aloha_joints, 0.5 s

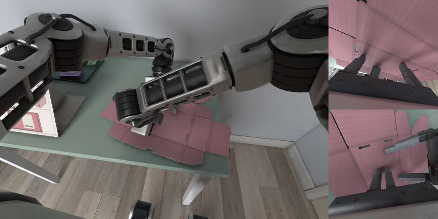R joints 95 -15 -117 90 -113 76 31, 402 110 22, 50 -8 -86, 85 -13 50, 12. L joints 88 13 -115 55 -54 91 -138, 454 102 18, -52 -6 -85, 12 -99 0, 95. Torso joints 325. Base. Head 12 50. Camera 114 16 433, 63 13 -77, 21 -98 0
[1.536, 0.232, -2.013, 0.966, -0.941, 1.580, -2.401, 0.86, 1.659, -0.261, -2.036, 1.562, -1.977, 1.321, 0.548, 0.11, 0.325, 0.000, 0.000, 0.000, 0.209, 0.873]

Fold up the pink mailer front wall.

[1.520, 0.234, -2.018, 0.973, -0.944, 1.566, -2.401, 0.86, 1.669, -0.209, -1.868, 1.663, -1.746, 1.363, 0.481, 0.53, 0.324, 0.000, 0.000, 0.000, 0.211, 0.872]
